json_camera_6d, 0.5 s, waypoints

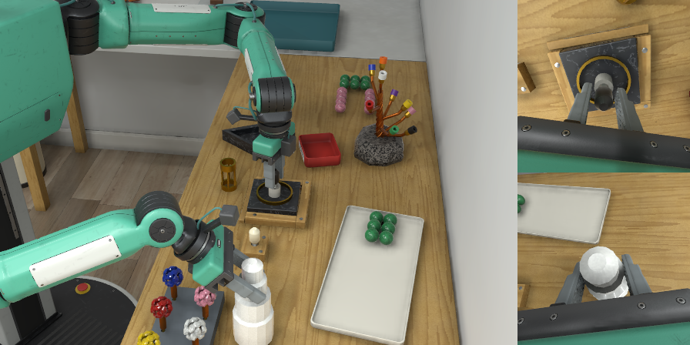R -4 187 1092, 72 55 42, 4 58 -82, 48. L 35 11 1440, 2 81 58, 48 -52 71, 31. Camera 924, -1 -81 -58
{"right": {"position": [-0.004, 0.187, 1.092], "rotation": [0.696, -0.601, -0.394, 0.037, 0.578, -0.815], "gripper": 0.048}, "left": {"position": [0.035, 0.011, 1.440], "rotation": [-0.876, -0.268, 0.400, 0.481, -0.518, 0.707], "gripper": 0.031}}

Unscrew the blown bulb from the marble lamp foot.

{"right": {"position": [-0.005, 0.184, 1.091], "rotation": [0.694, -0.602, -0.395, 0.037, 0.577, -0.816], "gripper": 0.037}, "left": {"position": [0.034, 0.011, 1.440], "rotation": [-0.877, -0.269, 0.398, 0.480, -0.518, 0.708], "gripper": 0.015}}
